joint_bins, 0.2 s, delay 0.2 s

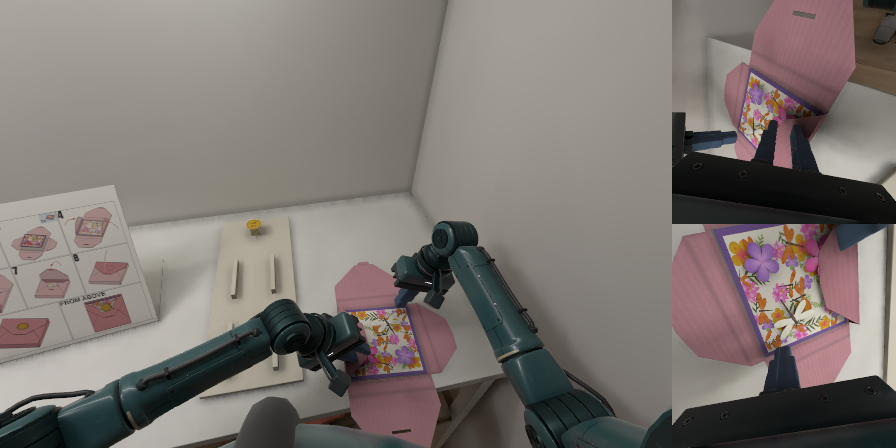R joints 20 15 -7 83 35 -95 15, 484 -225 36, 8 31 -95, 12 94 32, 0. L joints 38 15 -75 89 50 -52 70, 386 -107 39, 10 -59 -80, -5 80 -60, 19. Torso joints 493. Base. Head -10 42. Camera 111 -14 628, 73 -13 -67, -17 -98 0

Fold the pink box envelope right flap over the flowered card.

128 130 130 128 115 125 148 1 128 128 128 128 128 128 128 46 128 128 128 128 128 128
